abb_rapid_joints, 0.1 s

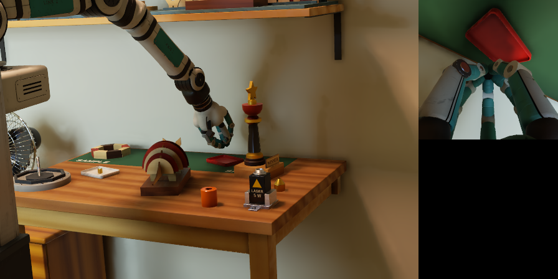R joints 22 78 55 1 13 -73, 821 -306 67, 52 -21 -83, 59 78 18, 9, tips 0 -13 146, 12 -4 147, 7 10 147, -7 10 146, -12 -4 147. Torso joints 869. Base. Camera -1181 -877 510, 94 29 -20, 28 -96 -6
MoveAbsJ [22.0,77.9,54.6,0.9,13.4,-72.6], vmax, fine, tool0;
g_MoveTo 8.7;
Set_thumb [0.0,-12.6,146.4];
Set_index [11.7,-4.2,146.9];
Set_middle [7.2,9.9,146.7];
Set_ring [-7.5,9.7,146.3];
Set_little [-11.9,-4.1,146.6];
Set_torso [868.7];
Set_base [0.0,0.0,0.0];

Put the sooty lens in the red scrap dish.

MoveAbsJ [22.1,78.2,54.1,1.1,13.4,-72.9], vmax, fine, tool0;
g_MoveTo 0.0;
Set_thumb [0.0,-4.2,142.0];
Set_index [-0.4,-0.2,139.7];
Set_middle [0.0,-1.2,139.5];
Set_ring [0.0,-0.5,139.3];
Set_little [0.0,0.0,139.6];
Set_base [0.0,0.1,0.0];
